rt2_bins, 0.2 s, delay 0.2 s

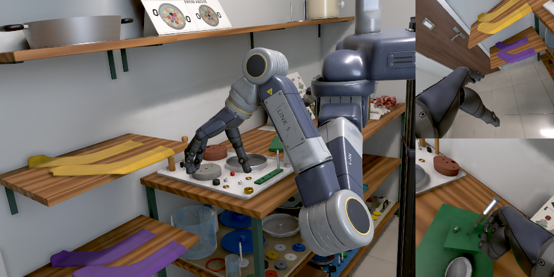R 342 -714 90, 8 16 -98, 98 -18 5, 0, tips 17 35 106, 19 54 108, 6 44 65, -10 42 57, -22 42 52. L 322 350 283, 0 0 -100, -100 0 0, 96, tips 15 12 123, 21 -106 124, 4 -106 125, -13 -107 122, -28 -104 102. Base. Camera 42 1071 567, 37 -89 -27, -93 -36 -9

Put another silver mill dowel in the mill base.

0 127 128 127 128 128 128 255 128 128 128 128 128 128 128 128 128 128 128 128 128 128 128 128 128 128 128 128 128 0 128 128 128 128 128 128 128 128 128 128 128 128 128 128 128 128 128 128
